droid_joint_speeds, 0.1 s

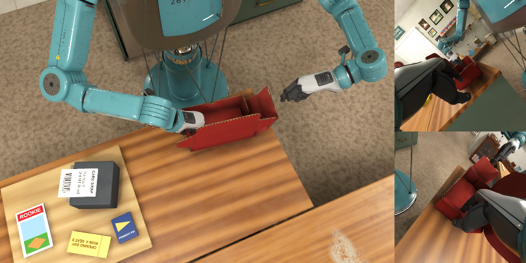R joints 50 38 -50 106 71 -78 -32, 444 -136 31, -1 -13 -99, 14 98 -13, 0, tips 16 35 124, 17 54 123, 7 45 62. L joints 51 38 -34 80 108 -87 -75, 486 173 97, -6 -38 -93, 15 91 -38, 22, tips 15 -21 124, 15 -72 125, 6 -44 75. Torso joints 268. Base. Camera 784 -237 930, -34 13 -93, 37 93 -1

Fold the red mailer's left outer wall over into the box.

[0.00, 0.00, 0.00, 0.00, 0.00, 0.00, 0.00, 1.00, 0.000, 0.000, 0.000, 0.000, 0.000, 0.000, 0.000, 0.000, 0.000, 0.01, 0.00, 0.00, -0.02, 0.00, -0.01, -0.01, 0.78, 0.000, 0.000, 0.000, 0.000, 0.000, 0.000, 0.000, 0.000, 0.000, 0.000, 0.000, 0.000, 0.00]
